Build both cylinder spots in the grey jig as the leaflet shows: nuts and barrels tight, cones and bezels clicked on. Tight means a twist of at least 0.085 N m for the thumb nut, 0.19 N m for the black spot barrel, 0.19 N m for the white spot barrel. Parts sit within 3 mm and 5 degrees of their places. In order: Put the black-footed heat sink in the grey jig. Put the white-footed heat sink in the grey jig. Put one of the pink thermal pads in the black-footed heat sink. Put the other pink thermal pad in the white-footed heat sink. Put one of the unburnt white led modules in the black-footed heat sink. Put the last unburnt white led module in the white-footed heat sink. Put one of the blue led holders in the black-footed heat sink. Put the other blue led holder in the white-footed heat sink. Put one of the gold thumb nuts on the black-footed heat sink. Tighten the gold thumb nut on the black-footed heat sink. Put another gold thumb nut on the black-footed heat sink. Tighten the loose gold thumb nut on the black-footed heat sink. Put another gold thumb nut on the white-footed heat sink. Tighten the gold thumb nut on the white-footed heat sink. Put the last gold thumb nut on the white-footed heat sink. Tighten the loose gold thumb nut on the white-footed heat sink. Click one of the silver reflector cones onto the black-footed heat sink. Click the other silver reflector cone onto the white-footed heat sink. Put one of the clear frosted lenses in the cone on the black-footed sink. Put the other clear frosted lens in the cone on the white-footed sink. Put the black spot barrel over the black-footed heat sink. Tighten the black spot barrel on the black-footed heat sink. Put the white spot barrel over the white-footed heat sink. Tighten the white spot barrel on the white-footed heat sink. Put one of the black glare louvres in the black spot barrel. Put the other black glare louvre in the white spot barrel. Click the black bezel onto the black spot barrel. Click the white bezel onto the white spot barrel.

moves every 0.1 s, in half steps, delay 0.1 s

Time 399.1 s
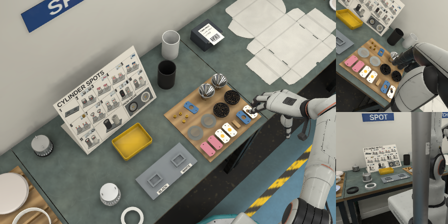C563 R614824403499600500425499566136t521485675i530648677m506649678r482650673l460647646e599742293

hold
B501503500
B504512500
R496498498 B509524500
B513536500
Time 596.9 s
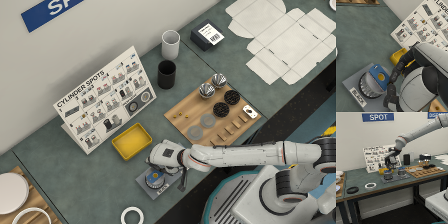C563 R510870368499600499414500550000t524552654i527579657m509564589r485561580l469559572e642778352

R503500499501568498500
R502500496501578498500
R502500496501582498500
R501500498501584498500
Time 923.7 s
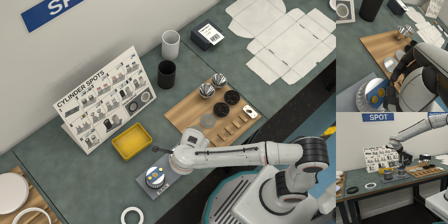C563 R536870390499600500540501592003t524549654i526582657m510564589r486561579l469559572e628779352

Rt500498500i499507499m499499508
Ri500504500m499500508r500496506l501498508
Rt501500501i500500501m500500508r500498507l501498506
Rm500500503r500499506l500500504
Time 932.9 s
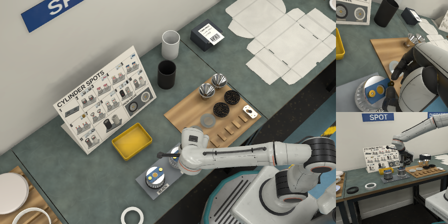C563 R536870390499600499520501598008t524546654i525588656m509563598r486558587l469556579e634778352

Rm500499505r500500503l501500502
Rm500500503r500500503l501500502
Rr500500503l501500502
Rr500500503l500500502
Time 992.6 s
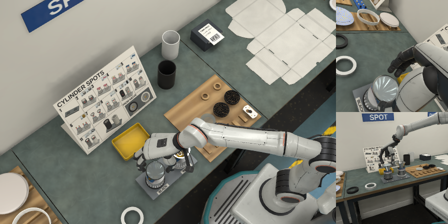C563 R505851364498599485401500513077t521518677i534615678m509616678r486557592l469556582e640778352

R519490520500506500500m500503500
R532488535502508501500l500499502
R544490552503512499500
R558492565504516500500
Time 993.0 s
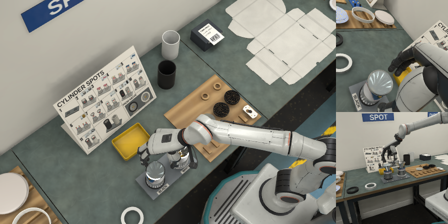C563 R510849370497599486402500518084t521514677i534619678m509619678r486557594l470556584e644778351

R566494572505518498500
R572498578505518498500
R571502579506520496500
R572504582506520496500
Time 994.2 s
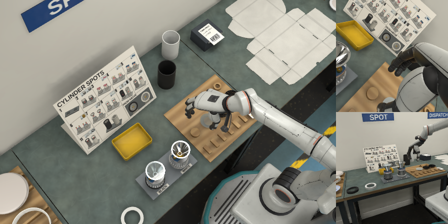C563 R554857421497600496419500559084t521514677i534619678m509619678r486557594l469555585e658781336

R551558557504518495500
R538562542505516494500
R523558526506512496500
R512546512505510498500
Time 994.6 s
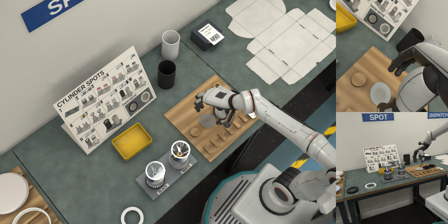C563 R564870431499600498427501568084t521514677i534619678m509619678r486557594l469555585e655780335

R506534505504508497500
R501518503
hold
hold
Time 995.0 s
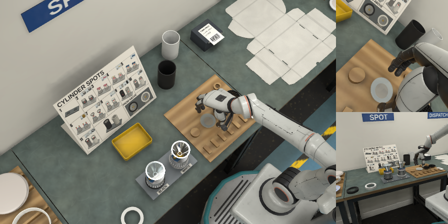C563 R565876433500600500430500572084t521514677i534619678m509619678r486557594l469555585e654780337

hold
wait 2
R501500498
hold
hold
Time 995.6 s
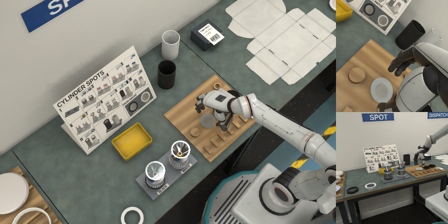C563 R565876433500600500430500572084t521514677i534619678m509619678r486557594l469555585e654780337

R500500500
hold
R500502500
R500512500
R500524500
R500532500
R501534498
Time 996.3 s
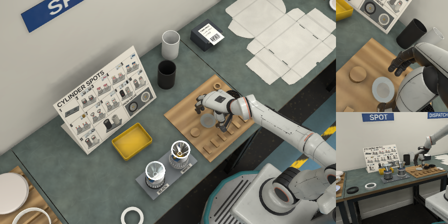C563 R564879433500600500430500571084t521514677i534619678m509619678r486557594l469555585e653780338

R501528498
R502518501
R502508501
hold
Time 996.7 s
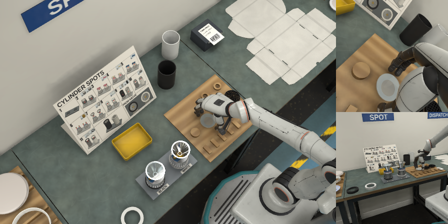C563 R564885433500600500430500571084t521514677i534619678m509619678r486557594l469555585e651779340

hold
Rt500503500i500497500m500497500
Rt500509500i500492500m500492500
Rt500512500i500488500m500488500
Rt500501500i500499500m500499500
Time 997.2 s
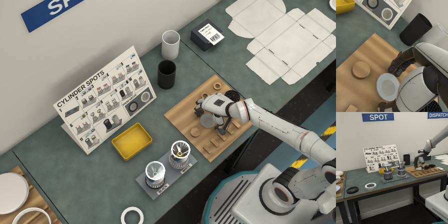C563 R564885433500600500430500571077t521517677i534615678m509616678r486557594l469555585e651779340

Rt500503500i500499500m500499500r500500498l501500498
Rt500507499i499498499m500498499r500500496l501501496
R500500500t501510499i499495499m500495499r500500496
Rr500500496l501501496
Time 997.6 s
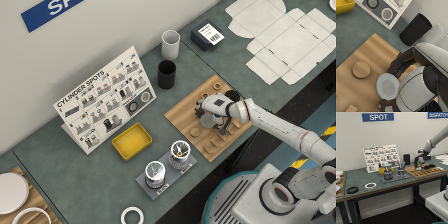C563 R564885433500600500430500571068t521523677i534611678m509611678r486557592l470556583e651779340

Rt500509499i500494500m500495499r500500496l501501496
Rr500500496
Rr500501496l500501497
R500496500r500501496l500501497
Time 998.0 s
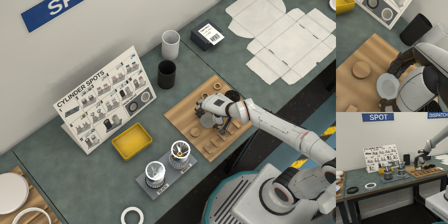C563 R564885433500600500430500571066t521523676i534610678m509610677r486557586l470557578e651779340

R500486500
R501472498500498500500r499501497l500501497
R493456490500494500500
R485444480500490500500r499502498l500501498
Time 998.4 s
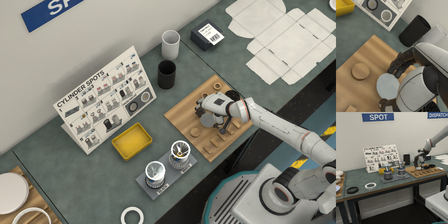C563 R564882433500600500430500571066t521523676i534610678m509610677r486558582l470558574e652779339

R473434463500486500500
R463430447498482499500
R456432438498480499500r500502499
R452436433498480499500
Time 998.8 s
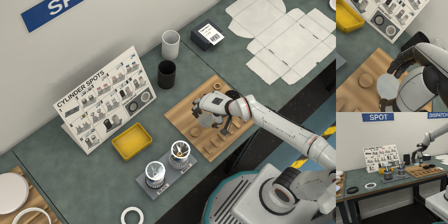C563 R559868425500600501423500564066t521523676i534610678m509610677r486559580l469559573e658781335

R449440430497482501500
R445446428497482501500
R444450425497480501500
R443454423497480501500
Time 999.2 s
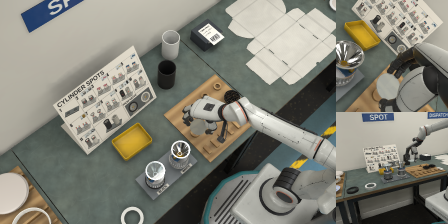C563 R548855410501600501415500552066t521523676i534610678m509610677r486561580l469559572e663781337

R445462424497482501500
R447470429496482500500
R455484439495486502500
R464496450496488503500
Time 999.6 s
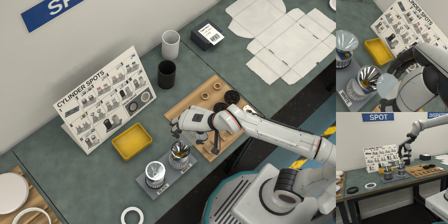C563 R536847393501600501408501540066t521523676i534610678m509610677r486561580l469559572e662781343

R478510468497490501500
R489516486497494501500
R495512496
hold
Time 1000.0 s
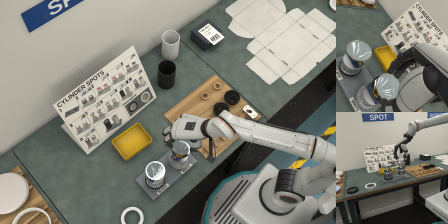C563 R530848386501600500406501533066t521523676i534610678m509610677r486561580l469559572e660780345

hold
R502500501
R502502501499500502500
R503508504491500505500
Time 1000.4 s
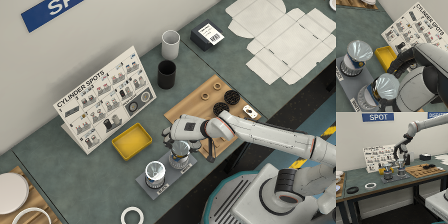C563 R530849385500600500406501533066t521523676i534610678m509610677r486561580l469559572e660780345

R503514504481500507500
R502516505480500506500
R502516505484500506500
R503514504491500505500
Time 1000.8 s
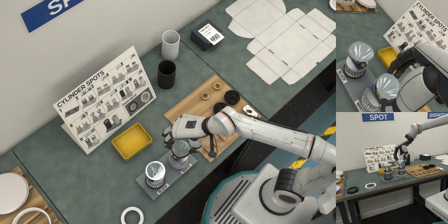C563 R530851385497599489405500533066t521523676i534610678m509610677r486561580l469559572e659780344

R504508502
R504502502t502510499
R503502504
hold
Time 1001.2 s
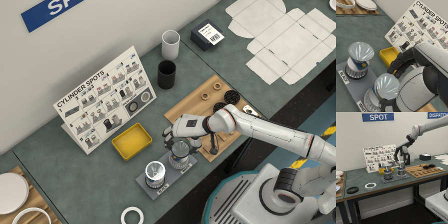C563 R530853386495599485405500533066t521523676i534610678m509610677r486561580l469559572e659780343

R503502504t500507500i499496500m500497500
Rt500502500i500499500m500499500
Rt499500500i500501500m500501500
Rt500499500i500501500m500501500
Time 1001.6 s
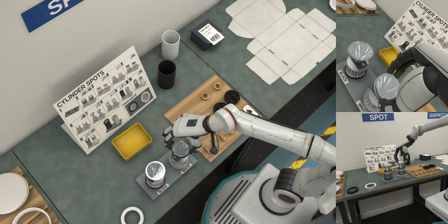C563 R530853386495599485405500532067t522523677i534611678m509611677r486561580l469559572e658780343

Rt500498500i500502500m500502500
hold
R500498500t500498500i500502500m500502500
R500494500t500497500i500503500m500503500
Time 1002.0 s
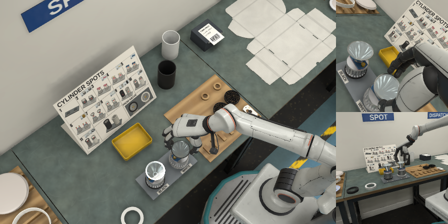C563 R530854386495599485405500533071t522521677i534613678m509613677r486561580l469559572e658780343

R502490501m500502500r500500501l500500501
R502488501r500498506l500499502
R502486501r500498505l501497507
Rt499499500r500498509l501498504
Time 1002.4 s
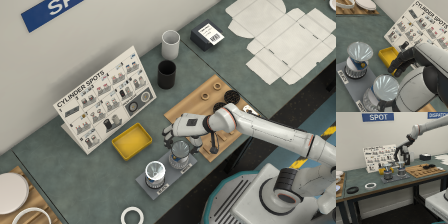C563 R530852386495599485405500533076t522518677i534616678m509615677r486560582l469559573e659780343

R500496500l501498507
Rr500499506l501499506
hold
R501498503t500497500i500503500m500503501r500499502
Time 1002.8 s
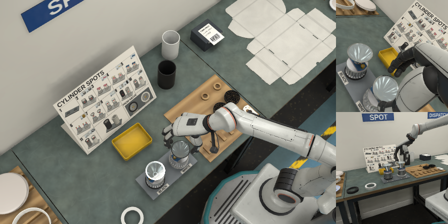C563 R530851386495599485405500533077t521518677i534616678m509615677r486558591l470556582e659780343

R500494513t500491500i500508500m500509501l500500501
R498490528t500488500i500512500m500512500r500500501
R495490548501500498500
R492490565503500499500
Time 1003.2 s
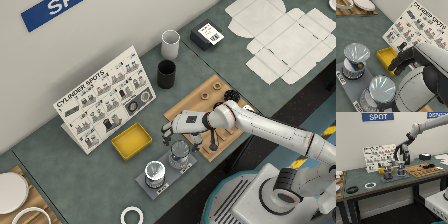C563 R530850389495599485405500533093t521509677i534624678m509624678r486557593l470555584e657779343

R489492585504500500500
R488492596505498498500
R487494604505498498500
R486494606505500498500
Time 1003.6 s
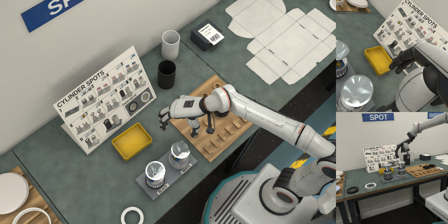C563 R527848406496599488405500531102t521505677i534628678m509628678r486557594l470555584e646778348

R487494604505500498500
R486496606506500501500
R486498606506500501500
R487498604507498499500
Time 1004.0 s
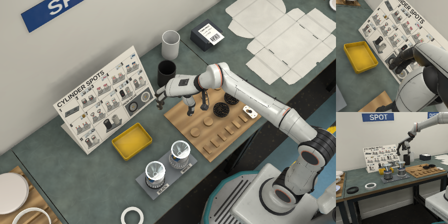C563 R524847430497600491405500531102t521505677i534628678m509628678r486557594l470555584e633779360

R487498604507498499500
R489498605506500501500
R489500605506500501500
R487500604506500501500
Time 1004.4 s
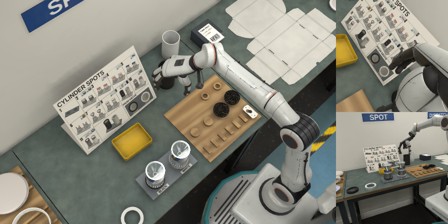C563 R521847454499600494404501529102t521505677i534628678m509628678r486557594l470555584e622783375

R487504600506500501500
R488504592507500499500
R491506575506500501500
R491506562506500501500
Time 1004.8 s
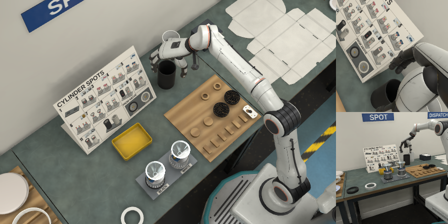C563 R518848476500600497404501528102t521505677i534628678m509628678r486557594l470555584e613792391

R496510542
R496510522
R499504511
hold
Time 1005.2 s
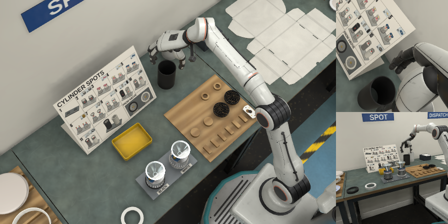C563 R516850486500600499404500528102t521505677i534628678m509628678r486557594l470555584e609799399

hold
hold
hold
hold
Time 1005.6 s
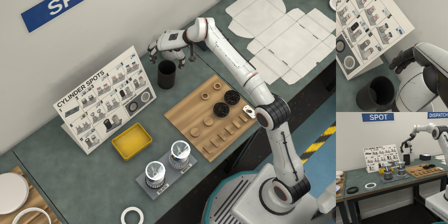C563 R516851487500600500404500528102t521505677i534628678m509628678r486557594l470555584e609799399

R502496496
hold
hold
hold
R501510498
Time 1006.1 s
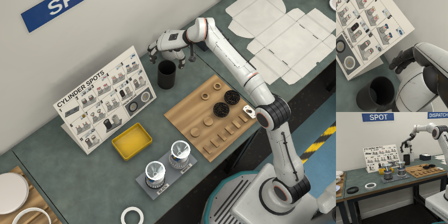C563 R516850487500600500404500528102t521505677i534628678m509628678r486557594l470555584e609798398

R501524498
R501538498
R502542501
R503540499
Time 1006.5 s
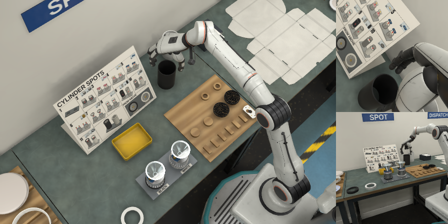C563 R516857487500600500404500528102t521505677i534628678m509628678r486557594l470555584e609798398

R503534499
R501524498
R501516498
R501508498
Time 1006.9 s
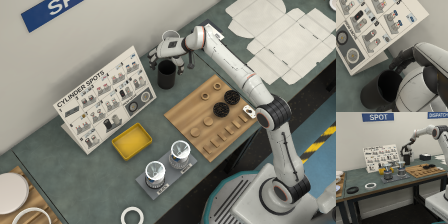C563 R516864487500600500404500528102t521505677i534628678m509628678r486557594l470555584e609798398

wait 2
Rt500502500i500498500m500497500
Rt500508500i500493500m500492500
Rt500512500i500489500m500488500
Rt500511500i500489500m500488500
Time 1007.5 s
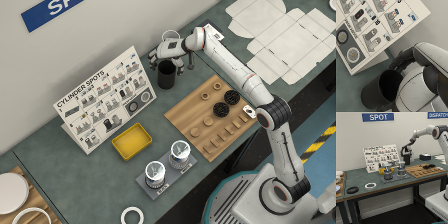C563 R516864487500600500404500528096t521508677i534625678m509624678r486557594l470555584e609798398

Rt500510500i500489500m500495500
Rt500497500i500495500m499500500
Rt500503500i499499500m500497500
Rt501513499i499495499m500492499r500500497l501501497
R503498499t501524498i499490499m500489498r500500496l501501496
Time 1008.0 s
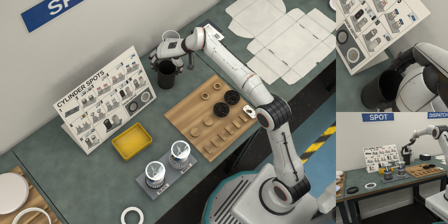C563 R516864487500600500404500528081t521513677i534615678m509616678r486557594l470555584e609798398

Rt502526497i499489499m500488497r500500496
Rt501527497i499486499m500486497r500500496l501501496
Rm500485497r500500496
Rr500501496l500501497
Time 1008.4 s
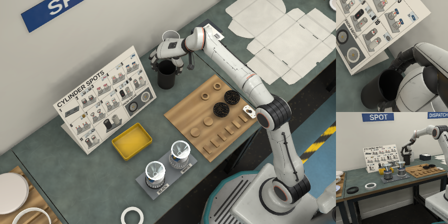C563 R516864487500600500404500528077t522516677i534614678m509615678r486557589l470557580e609798398

Rr500501496l500500497
Rm499486497r500501496l500501497
R501496498
R501484498r499501497l500501497
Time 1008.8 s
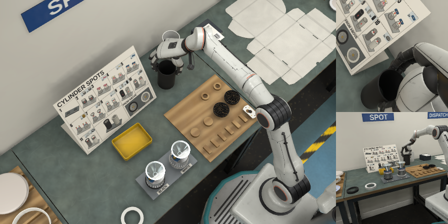C563 R516864487500600500404500528077t521516677i534614678m509615678r486558583l470558575e609798398

R503468499
R503450499r499502498l500501498
R500436496500498500500
R497428472500488500500
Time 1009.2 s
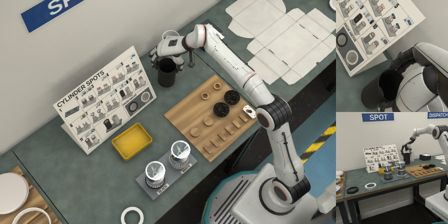C563 R516859487500600500404500528077t521516677i534614678m509614678r486559580l469559573e609798398

R496428447500480500500
R493438424500476500500
R492450408500474500500
R493462402498472499500
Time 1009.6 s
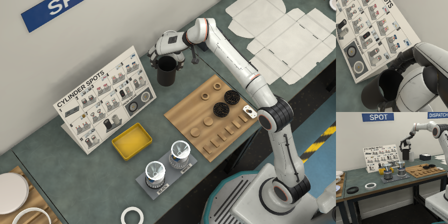C563 R515844477499600501401499516077t521516677i534614678m508614678r486560580l469560572e610795394

R493464402498472499500
R492468399498472499500
R491468396498472499500
R491472396498472499500
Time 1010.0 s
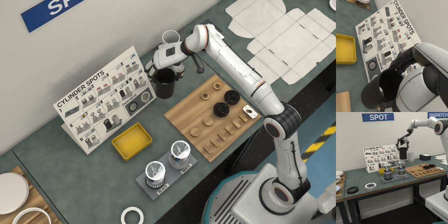C563 R513837455499600501400499495077t521516677i534614678m508614678r486560580l469560572e614789384

R491474396496472498500
R493474397496472498500
R492476399498474499500
R493476397497474501500
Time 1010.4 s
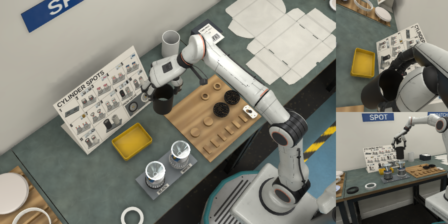C563 R511831433500600501403500474077t521516677i534613678m508614678r486560580l469560572e616785376

R492478395496472500500
R491478396498472499500
R491480396498472499500
R492480395498472499500
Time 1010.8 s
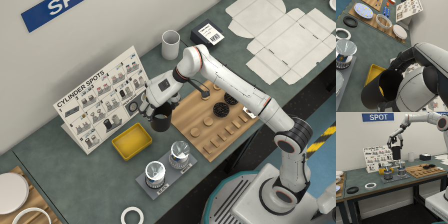C563 R509827411499600501411500455077t521516677i534613678m508614678r486560580l469560572e618783369

R493482397498472499500
R493482397496472500500
R494484400496474500500
R493486402497476501500
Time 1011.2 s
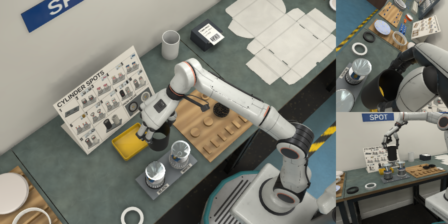C563 R507823388500600501422500437077t521516677i534613678m508614678r486560580l469560572e618782365

R494490409497476501500
R495494425498480499500
R497498441498484499500
R499500460497488501500t503527496r500501499
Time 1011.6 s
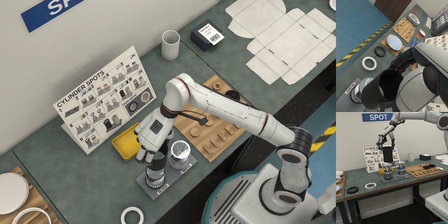C563 R505822369500600501434500425077t521516677i534613678m508614678r486560580l469560572e617782361

R500504476497492501500
hold
R503500499
hold
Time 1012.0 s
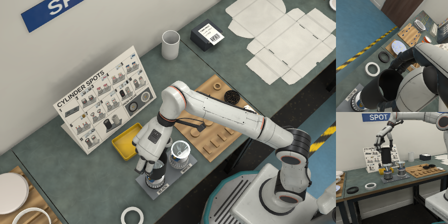C563 R504823362500600500440500420077t522516677i534614678m508614678r486561579l469560572e616782360

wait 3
R504496502
hold
R504496502
Rt501527497
hold
hold
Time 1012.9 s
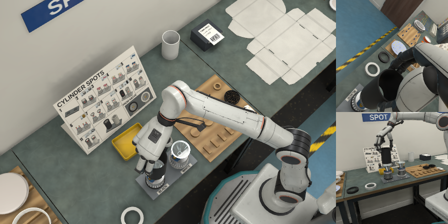C563 R504823362500600500439500420077t522516677i534614678m508614678r486561579l469560572e616782360

R511502494505500504500
R518508489507500510500
R521512488506500511500
R518514491507500510500
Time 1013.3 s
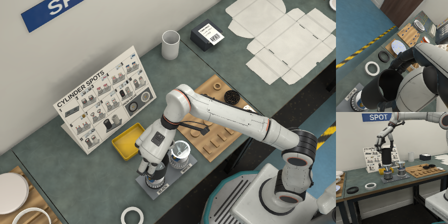C563 R506825361495600503439499421077t522516677i534614678m508614678r486561579l469560572e621781359

R511512494
R505508498
R500504504502500501500
R497500505
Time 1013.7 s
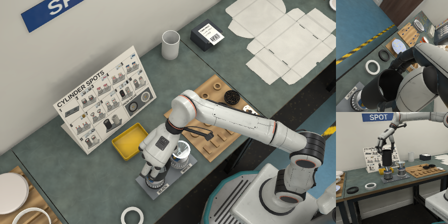C563 R508828360492600505439500421077t522516677i534614678m508614678r486561579l469560572e626779357

R497498505
R496498505498500499500
R494498508495500496500
R490500511493500492500
